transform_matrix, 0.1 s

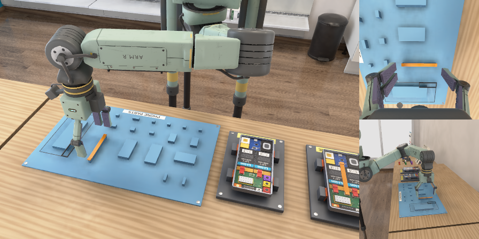R 645 -189 908, 0 1 -100, 100 0 0, 101. Camera 1108 159 1433, -73 -20 -66, -26 97 0
matrix: -0.002 1.000 -0.002 0.645 1.000 0.002 0.007 -0.189 0.007 -0.002 -1.000 0.908; gripper: 0.101

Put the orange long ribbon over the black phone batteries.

matrix: -0.002 1.000 0.001 0.645 1.000 0.002 0.000 -0.189 0.000 0.001 -1.000 0.900
